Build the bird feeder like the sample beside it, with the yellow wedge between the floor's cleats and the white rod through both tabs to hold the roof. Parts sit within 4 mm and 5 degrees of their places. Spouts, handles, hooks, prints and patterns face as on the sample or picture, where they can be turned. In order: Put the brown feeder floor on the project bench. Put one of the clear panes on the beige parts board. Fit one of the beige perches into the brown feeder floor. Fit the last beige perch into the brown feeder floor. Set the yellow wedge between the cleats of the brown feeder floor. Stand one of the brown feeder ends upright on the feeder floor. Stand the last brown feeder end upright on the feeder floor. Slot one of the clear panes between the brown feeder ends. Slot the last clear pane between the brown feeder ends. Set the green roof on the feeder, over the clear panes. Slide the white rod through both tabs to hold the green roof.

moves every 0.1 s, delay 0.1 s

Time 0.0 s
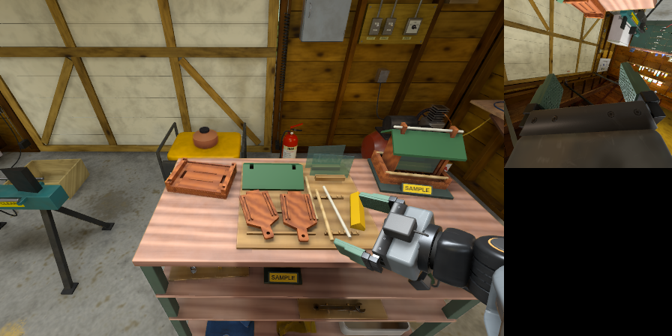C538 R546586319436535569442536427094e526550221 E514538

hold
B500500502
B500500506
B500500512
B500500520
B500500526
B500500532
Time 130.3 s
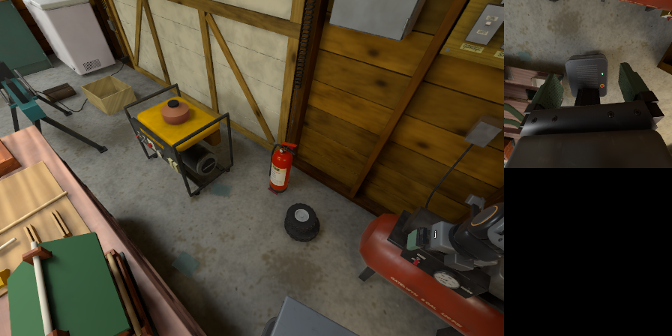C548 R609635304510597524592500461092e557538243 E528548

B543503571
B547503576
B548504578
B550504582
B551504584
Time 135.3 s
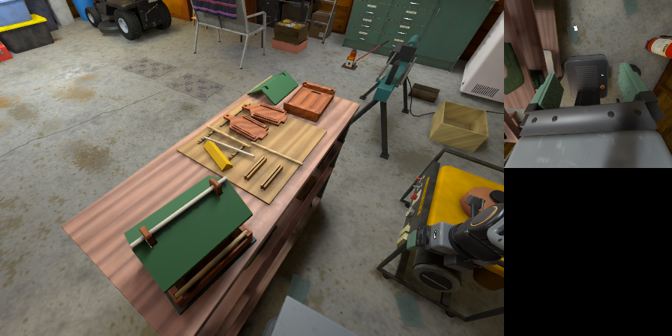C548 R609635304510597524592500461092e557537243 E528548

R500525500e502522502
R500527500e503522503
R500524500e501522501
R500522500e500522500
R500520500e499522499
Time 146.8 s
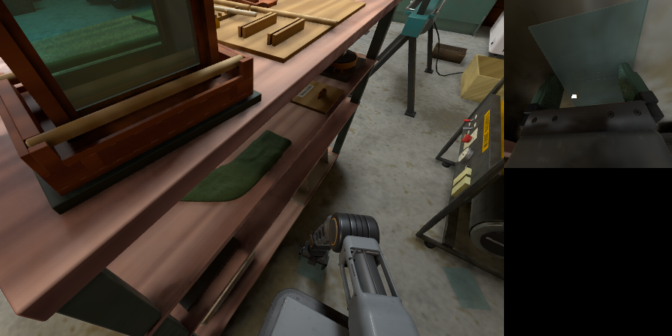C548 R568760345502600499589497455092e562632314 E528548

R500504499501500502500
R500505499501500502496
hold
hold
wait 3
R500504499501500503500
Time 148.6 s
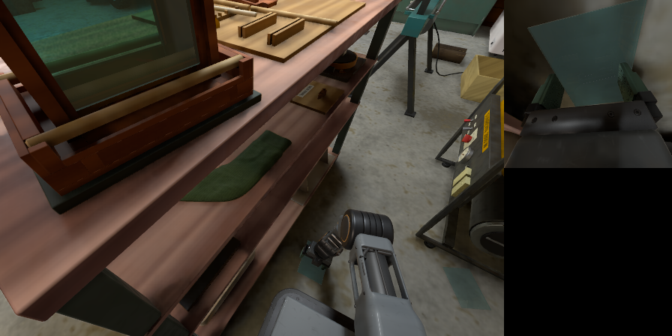C548 R568757345486599507588516456090e569628313 E528548

hold
R500503500502500505500
R500502500503500507500
R501500499504500509500
R501500499505500511500
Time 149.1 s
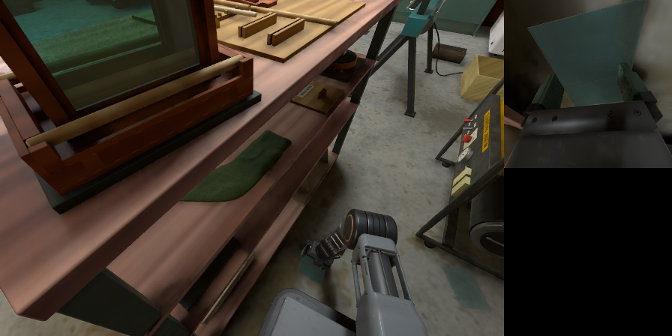C548 R568756345481598510587521456090e570628313 E528548

R501499499505500512500
R501498499506500513500
R502498499506500513500
R502498499507500514500
R503498498507500513500
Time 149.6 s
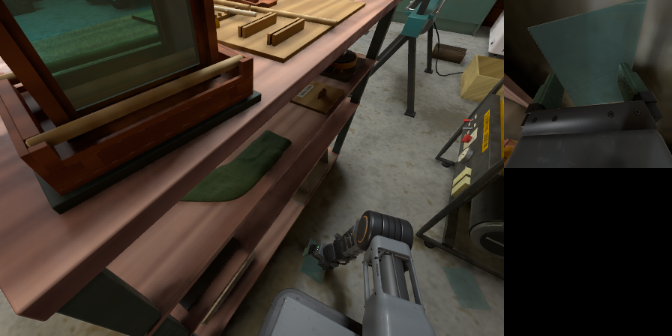C548 R569753344463591518581541459090e578627311 E528548

R503498498506500513500
R503499498506500512500
R503499498505500511500
R502500498504500509500
R501501499504500507500
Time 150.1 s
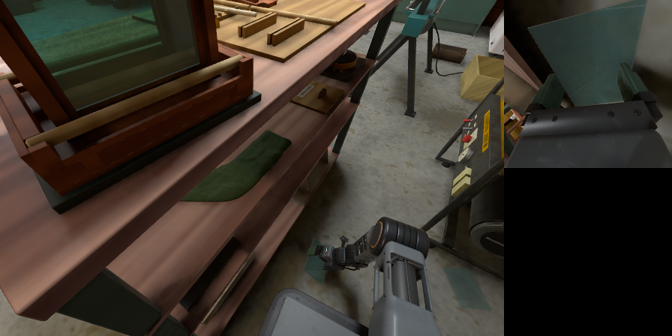C548 R571750343446580526572560464090e586630307 E528548

R501502499
hold
hold
R500503499502500504500
R501502499503500506500
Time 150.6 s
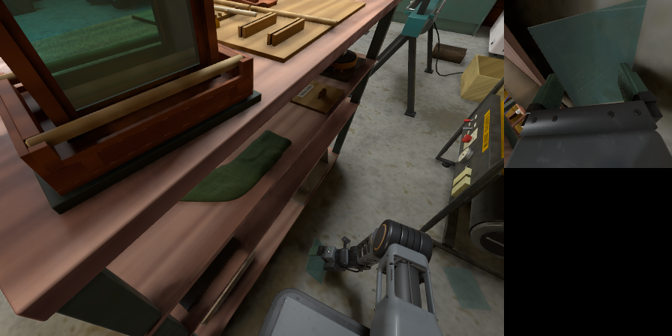C548 R572749343443577528569564465090e588631306 E528548

R502501498504500507500
R502500498504500509500
R503500498505500510500
R504499497505500511500
R504499497506500511500
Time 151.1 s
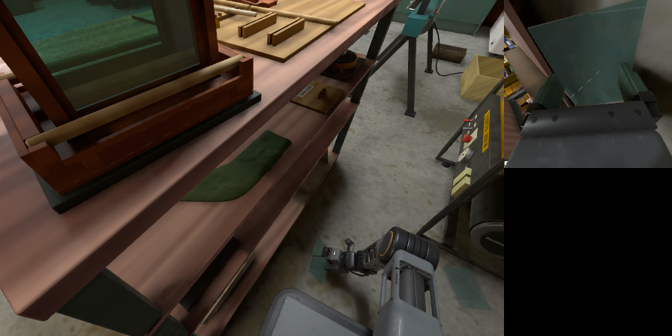C548 R573747342432566533559575470090e592634303 E528548

R504500497506500511500
R505500497505500511500
R505500497505500510500
R505501497505501510500
R504501497504501509500
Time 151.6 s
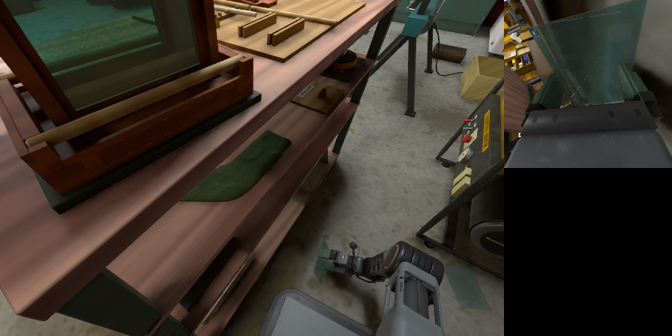C548 R576745341421548538543587478090e596642297 E528548

R503501497503501507500
R503502497503500505500
R501502498501500503500
R500503498
hold
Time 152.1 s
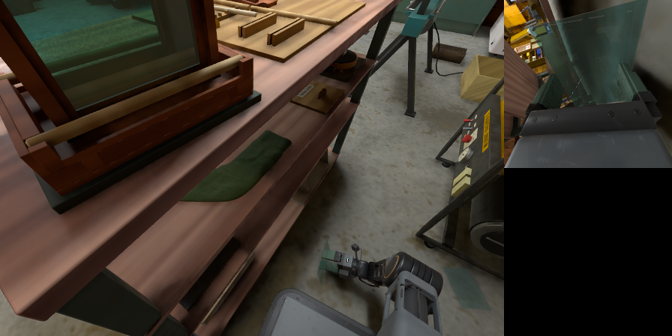C548 R578744340417538540534592483089e597649293 E528548

hold
R502502498500500500500
R504501497
R507500496500501501497
R509499495
R511499495500500501500
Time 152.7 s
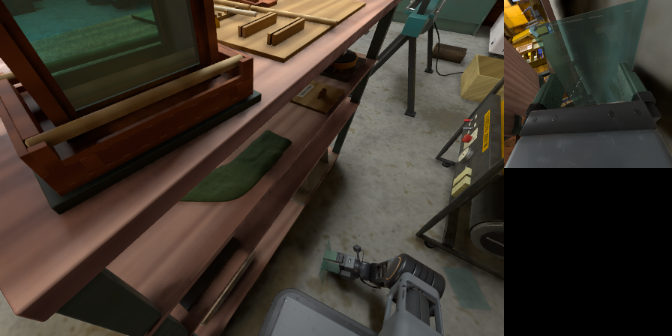C548 R580744339416537541533593483088e598649292 E528548

R511499495
R510499495500500501497
R510499495
R508500496501500501497
R506500497501500501500
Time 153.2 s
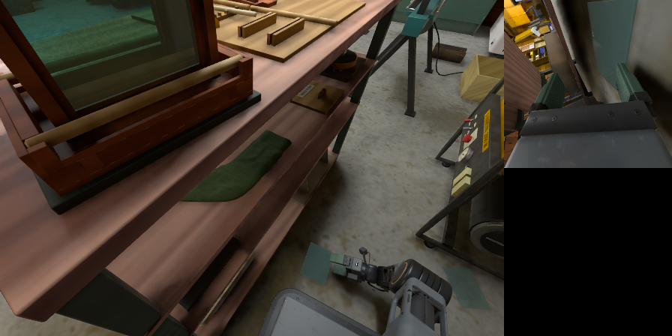C548 R585743336416535541531594484080e601650288 E528548

R503500498500500501497
hold
R500500500500500500497
hold
R500500500500500500497
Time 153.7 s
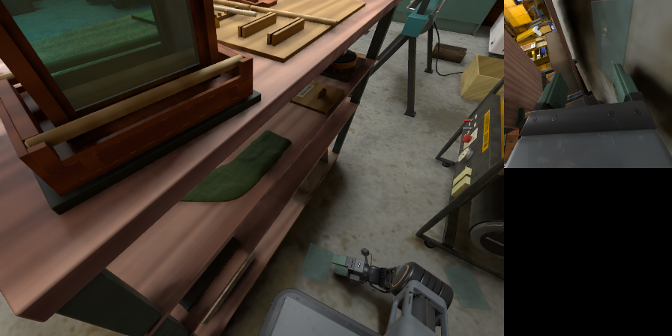C548 R586743335415534541530594484074e601652287 E528548

hold
R500500500500500500497
hold
R500500500500500500497
hold
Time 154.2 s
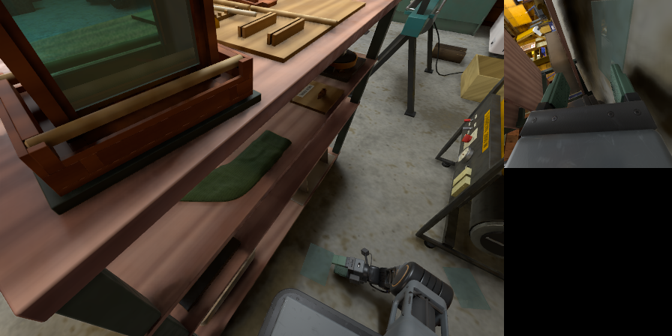C548 R586743335415534541530594484065e601652287 E528548

R500500500500500500497
hold
R500500500500500500497
hold
R500500500500500500497
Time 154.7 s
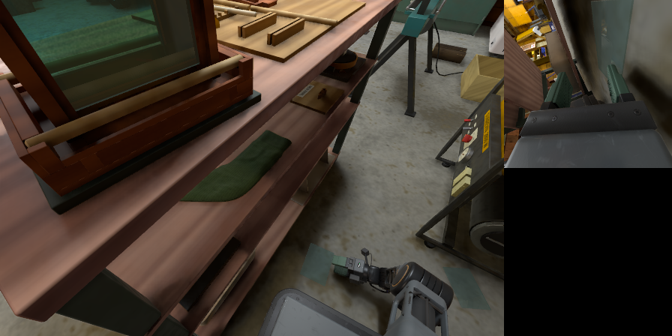C548 R586743335415534541530594484059e601652287 E528548

hold
R500500500500500500497
hold
R500500500500500500497
hold
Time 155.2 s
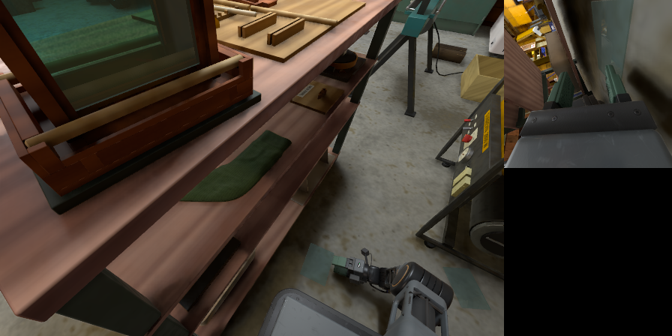C548 R586743336415534541530594484050e601652287 E528548

R500500500500500500497
hold
R500500500500500500497
hold
R500500500500500500497
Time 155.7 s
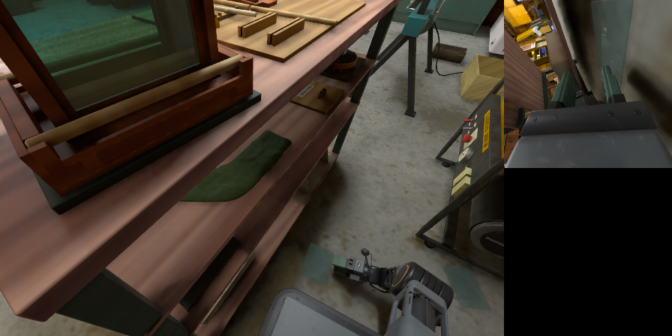C548 R586743335415534541530594484044e601652287 E528548

hold
R500500500500500500497
hold
R500500500500500500497
hold
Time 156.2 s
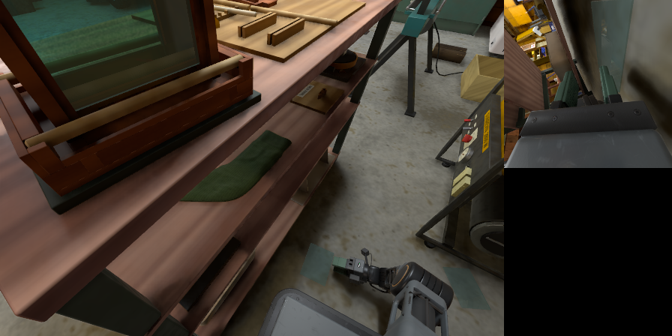C548 R586743336415534541530594484035e601652287 E528548

R500500500500500500497
hold
R500500500500500500497
hold
R500500500500500500497
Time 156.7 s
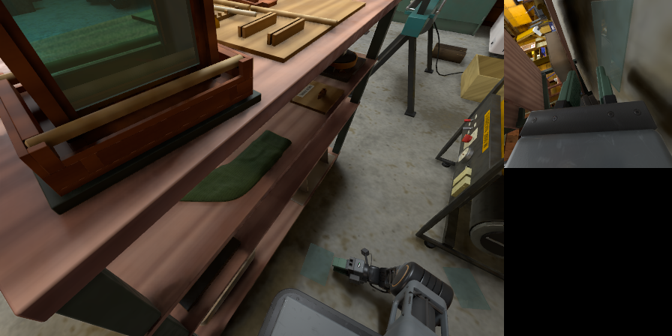C548 R586744336416534541530594484029e601652287 E528548

hold
R500500500500500500497
hold
R500500500500500500497
hold
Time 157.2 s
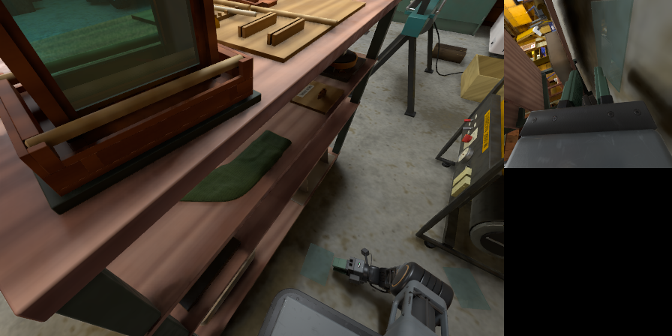C548 R586744336416534541530594484020e601652287 E528548

R500500500500500500497
hold
R500500500500500500497
hold
R500500500500500500497
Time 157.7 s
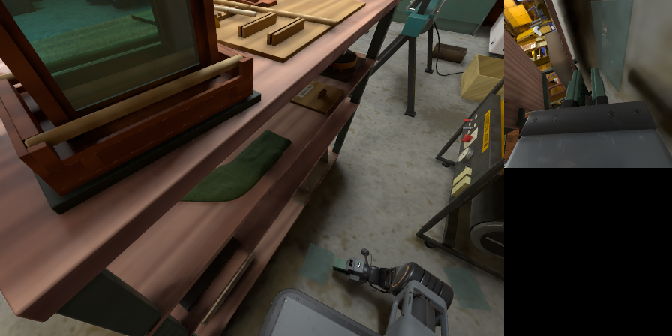C548 R586744336416534541530594484014e601652287 E528548

hold
R500500500500500500497
hold
R500500500500500500497
R499500500500500499540
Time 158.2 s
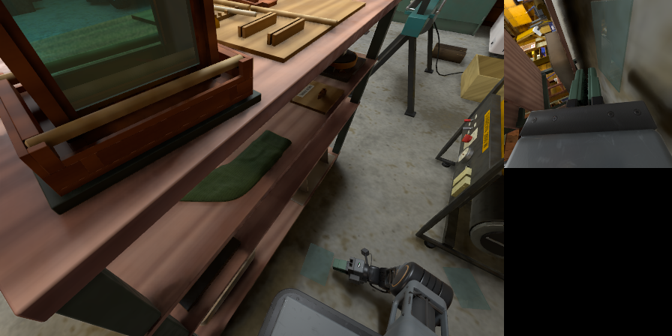C548 R586744336416534541530594484001e601652287 E528548

R498500501499500498540
R496500502497500495540
R493500504495500491540
R490500505494501488540
R488499506493501485540
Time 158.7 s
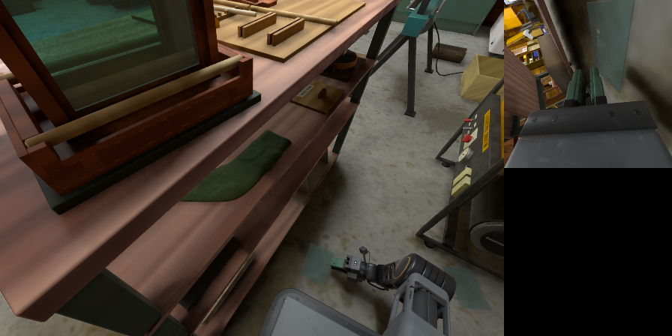C548 R584744337419544539539590479016e601646290 E528548

R487500506492500484540
R488500506491500483540
R488502505491501483539
R489503505491501483500
R490505505491500483500
